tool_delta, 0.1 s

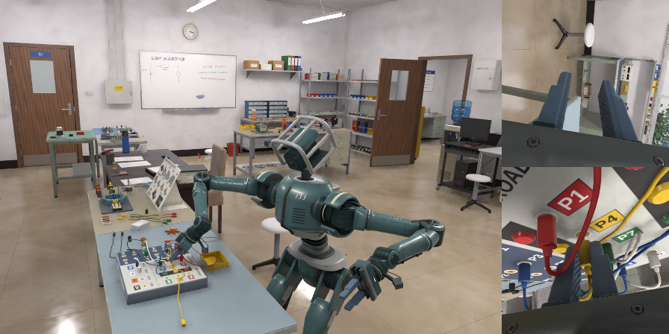R -322 771 1499, -63 77 5, -8 0 -100, 12. L 289 613 950, -71 35 -61, -43 -90 -3, 30. Base. Camera 846, 1 23 97, 100 -2 0

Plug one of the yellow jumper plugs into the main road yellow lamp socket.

R508500509499501500488 L500500501 B500500500
